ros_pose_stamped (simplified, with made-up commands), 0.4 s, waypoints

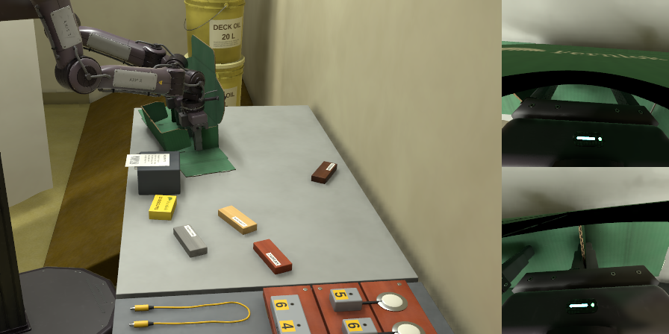R 494 -151 18, 10 -1 -99, -11 -99 0, 3. L 516 13 16, 10 -1 -99, -12 -99 0, 100. Base. Camera -217 -1753 776, 44 79 -43, 88 -48 3
right_pose: {position: {x: 0.4936, y: -0.1512, z: 0.0177}, orientation: {x: 0.997, y: -0.056, z: 0.052, w: 0.002}}
right_gripper: {position: 0.0029}
left_pose: {position: {x: 0.5158, y: 0.0125, z: 0.0156}, orientation: {x: 0.997, y: -0.062, z: 0.052, w: 0.003}}
left_gripper: {position: 0.0996}
base: {forward: 0.0000, left: 0.0000, turn_left: 0.000}

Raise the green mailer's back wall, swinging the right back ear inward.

right_pose: {position: {x: 0.4931, y: -0.1527, z: 0.0031}, orientation: {x: 0.997, y: -0.059, z: 0.043, w: 0.002}}
right_gripper: {position: 0.0030}
left_pose: {position: {x: 0.5136, y: 0.0155, z: 0.0506}, orientation: {x: 0.995, y: -0.062, z: 0.076, w: 0.004}}
left_gripper: {position: 0.0596}
base: {forward: -0.0003, left: 0.0001, turn_left: -0.001}
